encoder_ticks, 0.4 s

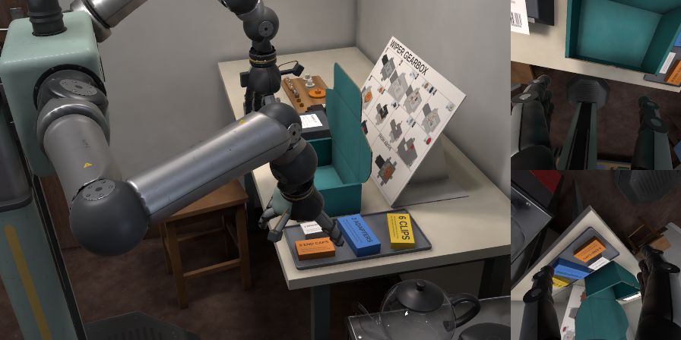R joints 65 88 -58 115 -74 18 -14, 452 -377 910, 20 41 -89, -72 67 15, 126, tips 0 -75 145, 23 74 147, 0 74 147, -23 74 147. L joints 122 0 -106 90 -74 32 -90, 482 -66 985, 0 0 -100, 0 -100 0, 126, tips 0 76 145, 23 -74 147, 0 -74 147, -23 -74 147. Torso joints 645. Base. Camera 151 -1225 1579, 21 83 -51, 96 -28 -6
2789,3047,1385,3359,1205,2251,1887,126,0,-75,145,23,74,147,0,74,147,-23,74,147,3432,2049,844,3074,1204,2407,1024,126,0,76,145,23,-74,147,0,-74,147,-23,-74,147,645,0,0,2048

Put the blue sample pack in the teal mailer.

3040,2959,1136,3347,1207,2215,1754,126,0,-75,145,23,74,147,0,74,147,-23,74,147,3426,2049,844,3076,1206,2400,1027,126,0,76,145,23,-74,147,0,-74,147,-23,-74,147,650,0,0,2048
